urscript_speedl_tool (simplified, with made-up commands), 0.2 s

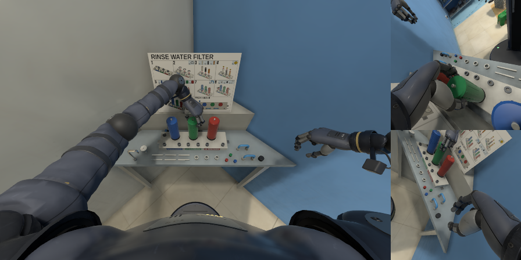R 417 455 221, 0 100 0, -61 0 79, 25, tips 15 27 125, 23 66 126, 7 67 126, -10 41 66, -21 39 60. L -10 557 443, 0 100 0, -81 0 59, 55, tips 16 -8 124, 24 -78 125, 6 -78 126, -10 -42 56, -22 -42 51. Base. Head 0 55. Camera 738, 0 82 57, 100 0 0

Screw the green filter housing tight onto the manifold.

right: speedl(in_tool([0.000, 0.000, 0.000, 0.00, 0.00, 0.00]), a=5)
right: rq_move(190)
right: set_thumb([0.000, 0.000, 0.000])
right: set_index([0.000, 0.000, 0.000])
right: set_middle([0.000, 0.000, 0.000])
right: set_ring([0.000, 0.000, 0.000])
right: set_little([0.000, 0.000, 0.000])
left: speedl(in_tool([-0.003, 0.005, 0.002, -0.01, 0.00, -1.87]), a=5)
left: rq_move(88)
left: set_thumb([0.002, 0.019, 0.000])
left: set_index([0.001, -0.026, 0.001])
left: set_middle([0.000, -0.025, 0.000])
left: set_ring([0.000, 0.006, 0.006])
left: set_little([0.000, 0.000, 0.000])
set_base([0.000, 0.000, 0.00])
set_head([0.00, 0.00])
